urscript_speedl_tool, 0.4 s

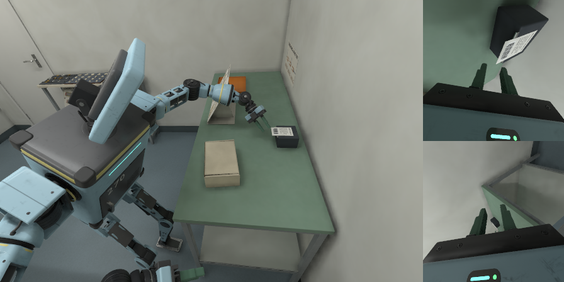R -96 644 187, 82 49 30, -52 85 5, 30. L 251 700 916, 52 63 -57, 73 -68 -9, 30. Base. Camera 802, -5 64 76, 100 8 0

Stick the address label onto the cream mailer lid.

speedl(in_tool([0.000, 0.000, 0.000, 0.00, 0.00, 0.00]), a=5) # right
rq_move(185) # right
speedl(in_tool([0.018, -0.015, 0.026, -0.04, -0.01, 0.02]), a=5) # left
rq_move(185) # left
set_base([0.000, 0.000, 0.000])
